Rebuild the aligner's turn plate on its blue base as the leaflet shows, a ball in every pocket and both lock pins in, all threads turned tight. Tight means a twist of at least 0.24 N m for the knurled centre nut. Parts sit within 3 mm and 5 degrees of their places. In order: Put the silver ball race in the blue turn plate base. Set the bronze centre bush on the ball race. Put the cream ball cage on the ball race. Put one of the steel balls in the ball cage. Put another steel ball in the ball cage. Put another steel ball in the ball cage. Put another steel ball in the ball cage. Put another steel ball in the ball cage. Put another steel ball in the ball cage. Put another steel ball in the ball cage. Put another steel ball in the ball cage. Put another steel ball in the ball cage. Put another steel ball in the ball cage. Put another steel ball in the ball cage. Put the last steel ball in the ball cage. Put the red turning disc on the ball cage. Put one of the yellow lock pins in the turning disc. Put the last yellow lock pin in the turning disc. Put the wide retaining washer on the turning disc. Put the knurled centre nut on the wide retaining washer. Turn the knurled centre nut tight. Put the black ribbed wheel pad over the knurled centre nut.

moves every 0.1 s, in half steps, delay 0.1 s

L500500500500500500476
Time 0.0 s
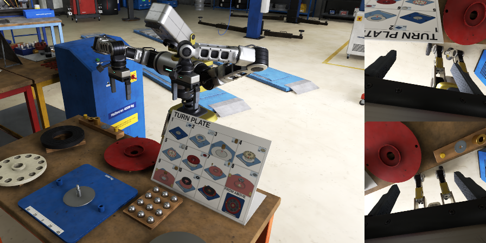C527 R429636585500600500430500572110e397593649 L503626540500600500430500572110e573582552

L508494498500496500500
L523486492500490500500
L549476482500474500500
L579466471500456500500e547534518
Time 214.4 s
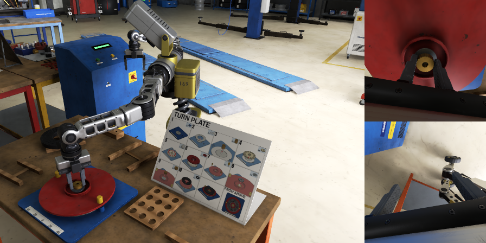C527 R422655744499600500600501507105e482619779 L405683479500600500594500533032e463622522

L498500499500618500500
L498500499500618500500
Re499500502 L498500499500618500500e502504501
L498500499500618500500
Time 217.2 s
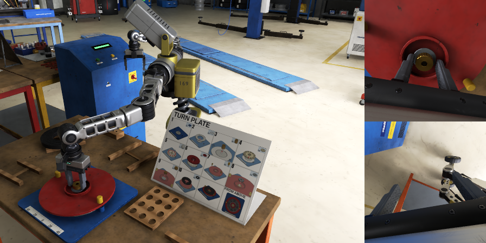C527 R422655744499600500600501507105e482618779 L405683479499600500402499520043e463623522

L500500500500382500500
L500500500500382500500e502504501
L501500498500382500500
L498500499500382500500
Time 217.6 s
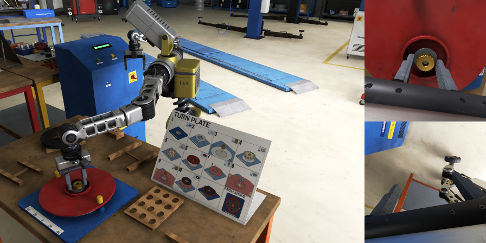C527 R422655744500600500600500507105e482619779 L405683479500600500430500429043e463623522

L500500500500382500500
L500500500500382500500e502502501
L500500500500382500500
L500500500500382500500
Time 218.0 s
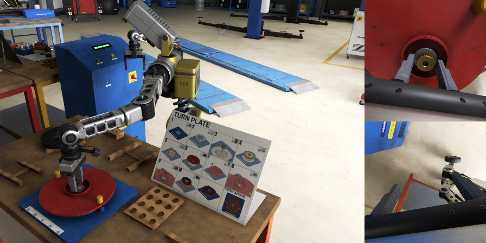C527 R422655744500600500600500507105e482619779 L405683479500600500499500400043e463622522

L500500500500382500500
Re499500502 L500500500500382500500e502504501
Re503492499 L500500500500382500500
L500500500500382500500
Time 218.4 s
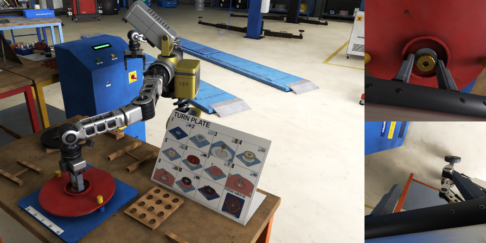C527 R422655744500600500600500507105e482619779 L405683479500600500576500435043e463623522

L500502500500382500500e499504502
L500500500500382500500
L500500500500382500500
L502500501501382498500
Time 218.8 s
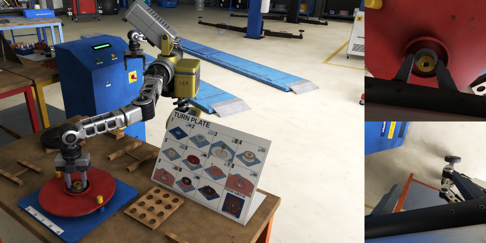C527 R422655744499600500600500507105e482618779 L405683479500600500598500517043e463623522

L500500500500382500500
L500500500500382500500e500502500
L500500500500382500500
L500500500500382500500
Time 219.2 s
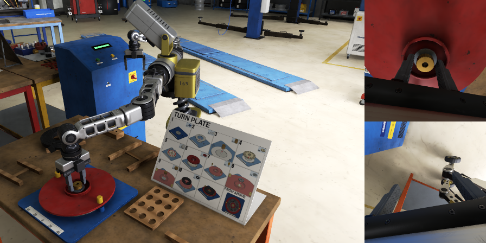C527 R422655744499600500600500507105e482618779 L405683479500600500550500587043e463622522

L500500500500382500500e499502502
L500500500500390500500
L500500500500430500500
L500500500500474500500
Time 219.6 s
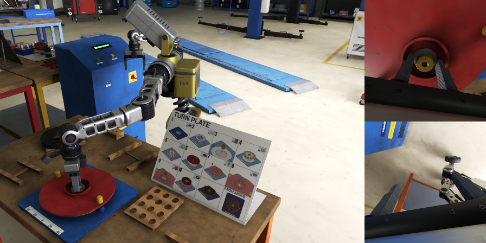C527 R422655744499600500600501507105e482618779 L405683479500600500468500595043e463622522

hold
hold
L500500500500514500460
L500500500500534500460
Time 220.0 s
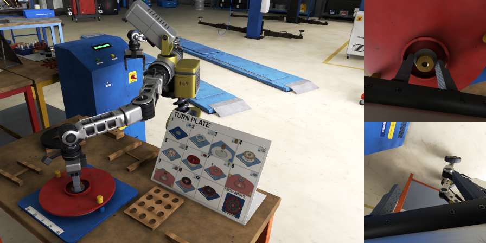C527 R422655744499600500600500507105e482618779 L405683479500600500467500594043e463622522

L500500500500568500466
L499500502500600500500e499506502
L499500502500616500500
L500500500500618500500
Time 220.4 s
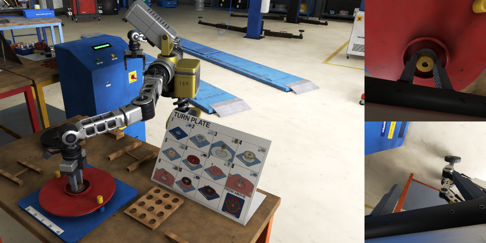C527 R422655744499600500600501507105e482618779 L405683479500600500524500597032e463623522

L500500500500618500500
L500500500500618500500
L500500500500618500500e500502500
L500500500500618500500
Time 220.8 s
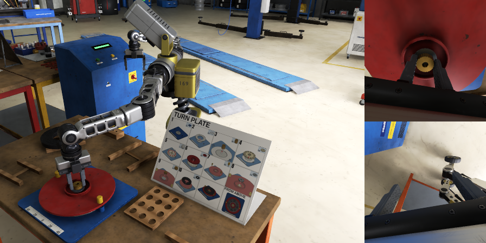C527 R422655744499600500600500507105e482618779 L405683479500600500590500544032e463622522

L500500500500618500500
L498500499500620500500e499502502
L498500499500620500500
L498500499500618500500
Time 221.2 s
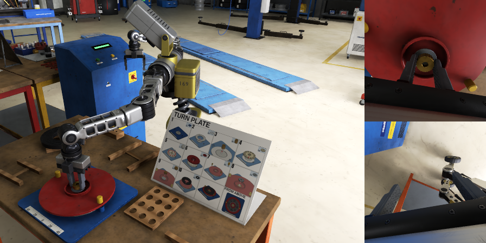C527 R422655744499600500600501507105e482619779 L405683479500600500591500458032e463622522

L498500499500618500500
Re499500502 L497500501500618500500e500504500
L497500501500618500500
L497500501500618500500
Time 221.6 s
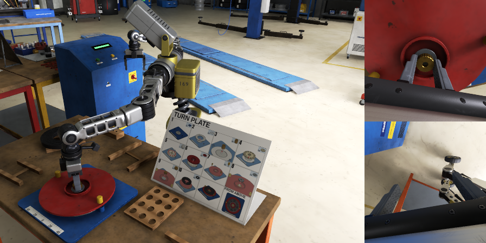C527 R422655744500600500600500507105e482619779 L406683479500600500527500404032e463623522

L497500501499620502500
L497500501499620502500e502504501
L497500501500618500500
L497500501500618500500
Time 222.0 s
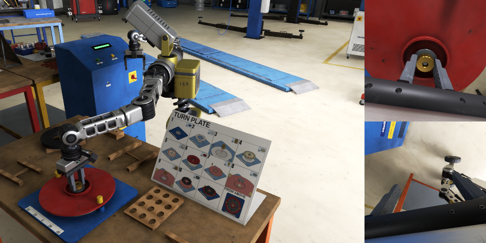C527 R422655744500600500600500507105e482619779 L405683479500600500442500418032e463623522

L497500501500618500500
Re499500502 L497500501500618500500e500504500
L499500502500620500500
L499500502500620500500
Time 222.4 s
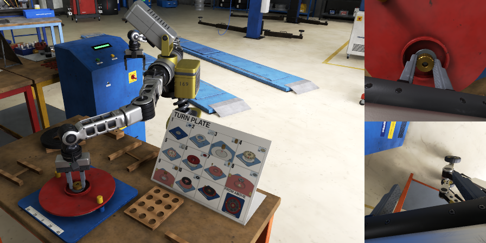C527 R422655744499600500600500507105e482619779 L405683479500600500400500492032e463623522

L499500502500618500500
L499500502500610500500
L499500502500570500500
L499500502500526500500
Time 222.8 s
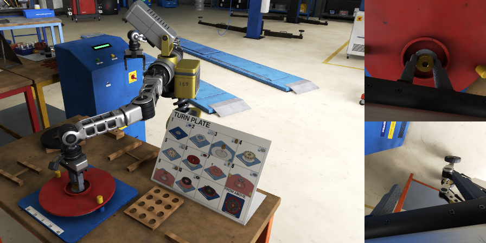C527 R422655744499600500600500507105e482619779 L405683479500600500428500569032e463622522

hold
hold
L499500502500486500511e501508503
L499500502500466500500
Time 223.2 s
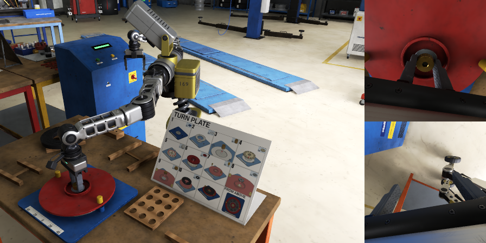C527 R422655744499600500600500507105e482619779 L405683479500600500429500570032e463622522

L499500502500430500500
L503500499500400500500
L501500498500386500500
Re499500502 L500500500500382500500e500504500
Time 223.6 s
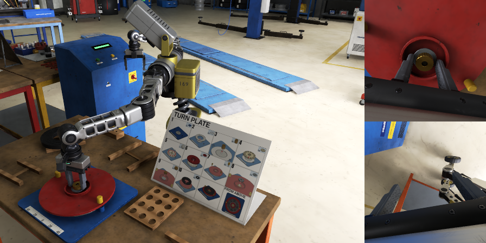C527 R422655744499600500600500507105e482619779 L405683479500600500400500510043e463622522

L500500500500380500500
L500500500500382500500
L501500498500382500500
L500500500499382502500e502504501
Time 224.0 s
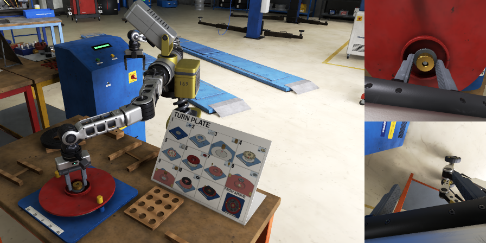C527 R422655744499600500600501507105e482619779 L405683479500600500429500429043e463622522

L500500500499382502500
L500500500500382500500
L500500500500382500500
L499500502500382500500e502502501
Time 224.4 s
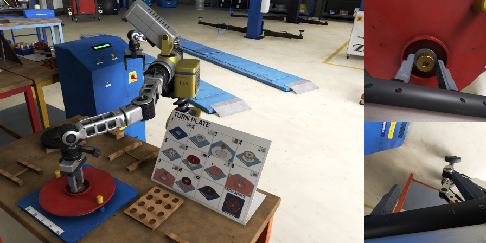C527 R422655744499600500600501507105e482618779 L405683479500600500499500400043e463623522

L500500500500382500500
L500500500500382500500
L500500500500382500500
Re499500502 L500500500500382500500e500504500
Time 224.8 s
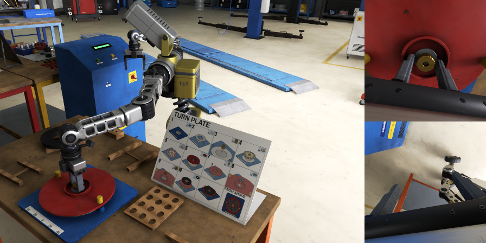C527 R422655744499600500600500507105e482619779 L405683479500600500576500435043e463622522

L500500500500380500500
L500500500500380500500
L500500500500382500500
L500500500500382500500e501502503
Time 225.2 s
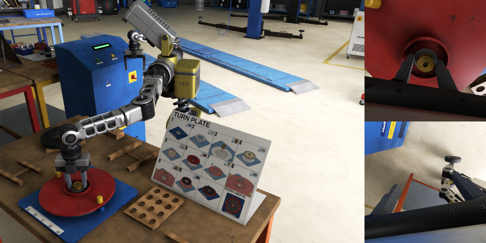C527 R422655744499600500600501507105e482619779 L405683479500600500596500528043e463622522

L500500500500382500500
L500500500500382500500
L500500500500382500500
Re499500502 L500500500500382500500e500504500
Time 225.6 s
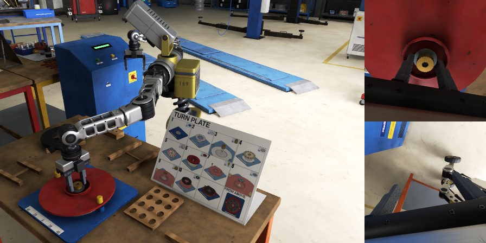C527 R422655744499600500600500507105e482619779 L405683479500600500549500587043e463622522

L500500500500382500500
L500500500500390500500
L500500500500430500500
hold
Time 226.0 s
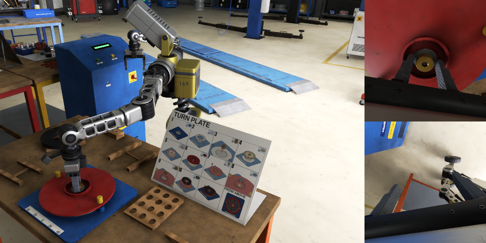C527 R422655744500600500600500507105e482619779 L405683479500600500471500596043e463622522

hold
L500500500500500500500
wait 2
L500500500500514500460
L500500500500534500460
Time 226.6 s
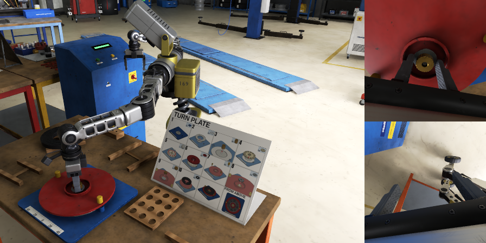C527 R422655744499600500600500507105e482619779 L405683479500600500467500594043e463622522

L500500500500568500460e499504502
L499500502500600500500
L499500502500614500500
L500500500500618500500
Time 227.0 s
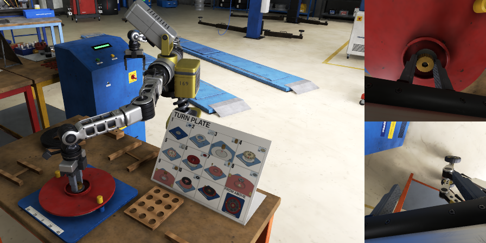C527 R422655744499600500600501507105e482619779 L405683479500600500534500594033e463622522

L500500500500618500500e499508502
L500500500500618500500
L500500500500618500500
L500500500500618500500
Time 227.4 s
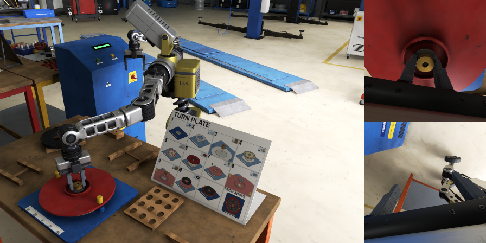C527 R422655744499600500600501507105e482619779 L405683479500600500594500534033e463623522

L498500499500618500500
L498500499500620500500e497504501
L498500499500620500500
L498500499500618500500
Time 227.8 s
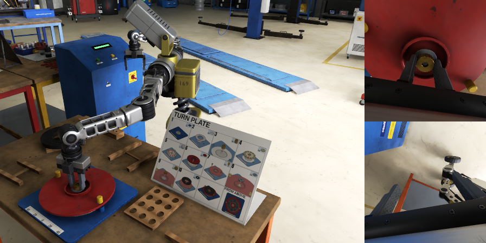C527 R422655744500600500600500507105e482619779 L405684479500600500591500459033e463623522

L498500499500618500500
L497500501500618500500
L497500501500618500500e499504502
L497500501500618500500
